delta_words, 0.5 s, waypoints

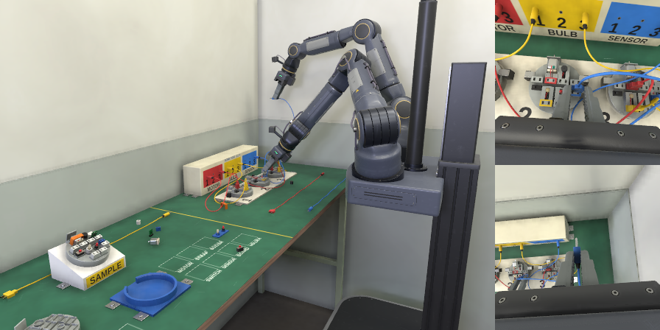R 132 134 1843, -40 89 23, 49 0 87, 10. L 79 412 1597, -55 77 32, 50 -1 87, 18. Base. Camera 483, 0 24 97, 100 1 0

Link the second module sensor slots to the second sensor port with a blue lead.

R near 1 close 10 L down 1 near 2 tipaway 0 close 17
